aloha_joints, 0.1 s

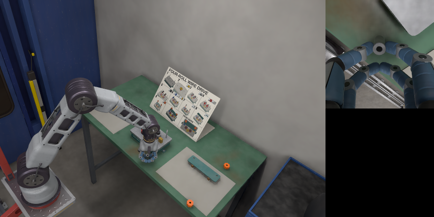R joints 24 29 106 1 45 18, 781 -219 36, 0 1 -100, 73 -68 0, 13, tips 18 -15 147, 18 14 147, -18 5 143, -18 -6 143. Torso joints 378. Base. Camera 125 -819 1156, 59 48 -65, 69 -72 9
[0.426, 0.509, 1.852, 0.011, 0.780, 0.313, 0.10, 0.018, -0.015, 0.147, 0.018, 0.014, 0.147, -0.018, 0.005, 0.143, -0.018, -0.006, 0.143, 0.378, 0.000, 0.000, 0.000]

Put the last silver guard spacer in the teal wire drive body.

[0.427, 0.495, 1.847, 0.011, 0.800, 0.313, 0.00, 0.018, 0.000, 0.141, 0.018, -0.009, 0.137, -0.018, -0.005, 0.138, -0.018, 0.005, 0.138, 0.378, 0.000, 0.000, 0.000]
